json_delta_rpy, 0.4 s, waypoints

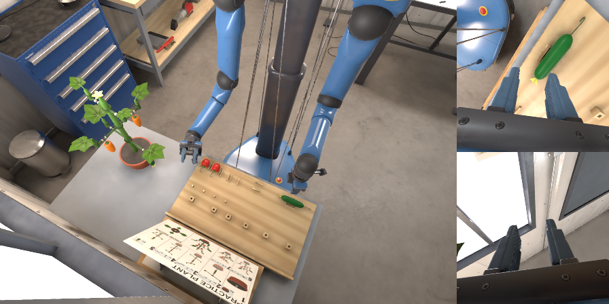R 470 -249 244, 77 34 54, -34 93 -11, 37. L 379 195 111, 0 0 -100, 95 30 0, 38. Base. Camera 859 90 1158, -45 -19 -87, -36 93 -2

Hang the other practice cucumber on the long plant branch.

{"right": {"position": {"x": 11.5, "y": 25.8, "z": 16.0}, "rotation": {"roll": 0.1, "pitch": -4.2, "yaw": 4.3}}, "left": {"position": {"x": 23.7, "y": -5.9, "z": -26.0}, "rotation": {"roll": 0.0, "pitch": 0.1, "yaw": -17.6}}, "base": {"forward": -0.2, "left": 0.2, "turn_left": 0.0}}
